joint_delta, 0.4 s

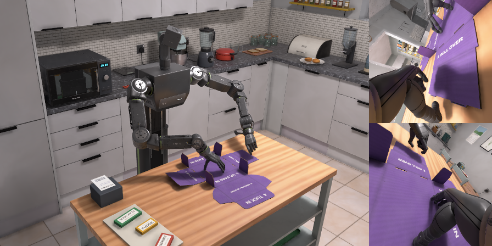R joints 47 27 -68 92 44 -53 13, 522 -13 13, 2 1 -100, 68 73 2, 81, tips 13 -10 103, 18 89 104, 4 90 105, -10 90 102, -24 88 86. L joints 41 64 -71 98 46 -15 -5, 541 274 17, 43 8 -90, -61 76 -23, 32, tips 13 -9 91, 13 -70 91, 5 -37 63, -8 -33 56, -18 -33 50. Torso joints 792. Base. Camera 1777 -1238 1107, -71 57 -42, 62 78 1

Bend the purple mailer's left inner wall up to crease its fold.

R504492492481514488491492t500500500i500500500m502484503r499500500l500500500 L473474523488463492517500t500500499i500500500m500500500r500500500l500500500 B500500500
